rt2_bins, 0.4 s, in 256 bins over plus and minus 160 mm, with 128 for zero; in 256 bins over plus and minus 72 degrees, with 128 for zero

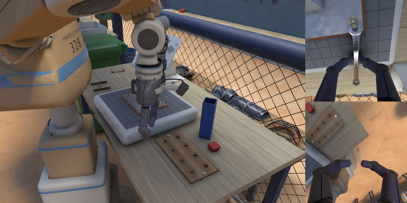R 290 -308 257, 0 0 -100, -38 -93 0, 21, tips 0 -19 130, 0 19 131. L 421 290 89, 1 -1 -100, -29 96 -1, 7, tips 0 13 145, 0 -11 146. Base. Camera 235 -757 599, 12 86 -50, 99 -14 -1

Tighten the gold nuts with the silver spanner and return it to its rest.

0 128 128 128 128 128 128 212 128 128 128 128 128 128 129 121 128 128 128 118 255 128 128 128 128 128 128 128 128 128
